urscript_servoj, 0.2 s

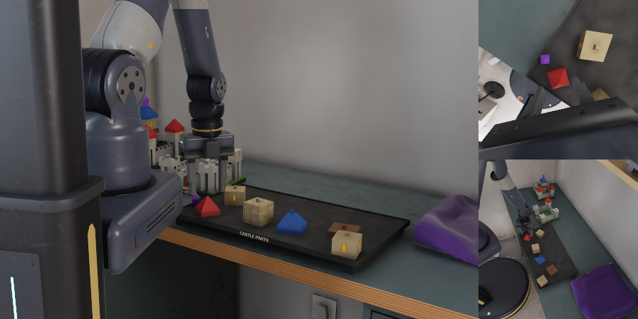R joints 17 42 119 0 19 -51, 353 -91 822, 0 0 -100, 56 -83 0, 56. Torso joints 527. Base. Camera -829 -439 1202, 94 22 -25, 23 -97 1
servoj([0.3019, 0.7345, 2.0692, 0.0011, 0.3330, -0.8918])
rq_move(125)
set_torso([0.527])
set_base([0.000, 0.000, 0.0000])

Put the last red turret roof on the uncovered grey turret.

servoj([0.3043, 0.8241, 2.0548, 0.0015, 0.2578, -0.8945])
